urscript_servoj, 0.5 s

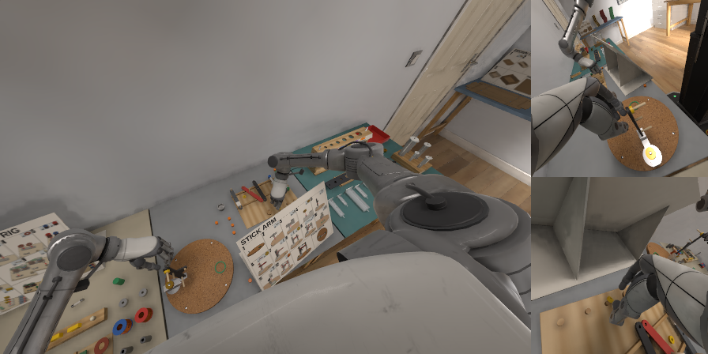R joints 43 44 -71 74 103 -73 -110, 503 -282 53, -2 -2 -100, -72 69 0, 12, tips 16 31 122, 18 71 123, 7 47 79, -11 43 71. L joints 3 41 -16 127 77 -91 -38, 381 229 214, -21 -1 -98, -8 100 0, 11, tips 16 -37 134, 24 -64 135, 7 -64 135, -11 -65 131. Torso joints 939. Base. Head -24 52. Camera 125 -30 851, 56 -25 -79, -41 -91 0
servoj([0.7527, 0.7745, -1.2360, 1.2950, 1.8005, -1.2761, -1.9248]) # right
rq_move(225) # right
set_thumb([0.016, 0.031, 0.122]) # right
set_index([0.018, 0.071, 0.123]) # right
set_middle([0.007, 0.047, 0.079]) # right
set_ring([-0.011, 0.043, 0.071]) # right
servoj([0.0508, 0.7078, -0.2804, 2.2146, 1.3403, -1.5848, -0.6569]) # left
rq_move(228) # left
set_thumb([0.016, -0.037, 0.134]) # left
set_index([0.024, -0.064, 0.135]) # left
set_middle([0.007, -0.064, 0.135]) # left
set_ring([-0.011, -0.065, 0.131]) # left
set_torso([0.939])
set_base([0.000, 0.000, 0.0000])
set_head([-0.4202, 0.9076])

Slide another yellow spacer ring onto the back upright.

servoj([0.8445, 0.6606, -1.3806, 1.2371, 1.6704, -1.4745, -2.2271]) # right
rq_move(220) # right
set_thumb([0.016, 0.030, 0.122]) # right
set_index([0.017, 0.072, 0.124]) # right
set_middle([0.007, 0.047, 0.080]) # right
set_ring([-0.011, 0.043, 0.072]) # right
rq_move(229) # left
set_thumb([0.017, -0.037, 0.134]) # left
